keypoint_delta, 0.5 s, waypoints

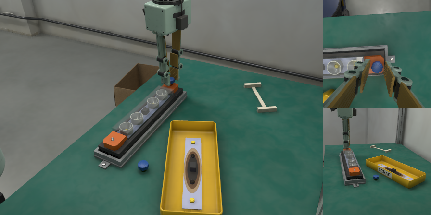R 7 485 878, 0 100 0, 67 0 75, 35. Camera 578, -2 57 82, 100 4 0

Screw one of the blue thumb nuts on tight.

R500500500509500511491500490
